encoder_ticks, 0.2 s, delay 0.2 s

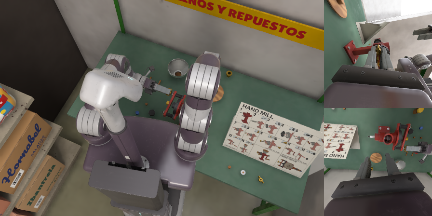R joints 5 6 -5 140 0 38 -5, 312 -212 381, 0 0 -100, 0 100 0, 43. L joints -1 80 32 57 -102 -93 -98, 389 -37 160, -24 -97 0, -33 8 94, 17. Torso joints 818. Base. Camera -288 -184 1515, 39 11 -91, 18 -98 -4
2108,2120,1992,3646,2046,2478,1992,43,2033,2958,2407,2692,887,993,930,17,818,0,0,2048

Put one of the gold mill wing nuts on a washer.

2108,2120,1992,3647,2046,2478,1993,43,2018,2955,2411,2696,902,997,926,0,818,0,0,2048
